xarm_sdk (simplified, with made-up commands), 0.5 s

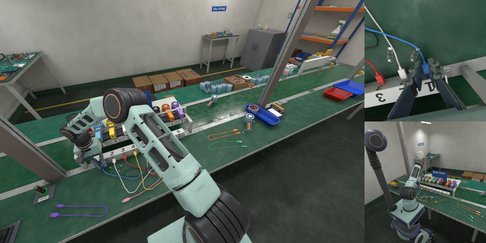R 542 334 44, 1 -1 -100, 1 100 -1, 15. Base. Camera -7 99 717, 67 -32 -67, -43 -90 0
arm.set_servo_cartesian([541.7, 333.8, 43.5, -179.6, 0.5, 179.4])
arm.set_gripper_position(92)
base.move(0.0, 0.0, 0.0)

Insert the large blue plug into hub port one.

arm.set_servo_cartesian([543.5, 334.2, 42.2, -179.6, 0.4, 179.4])
arm.set_gripper_position(44)
base.move(0.5, 0.0, -0.1)
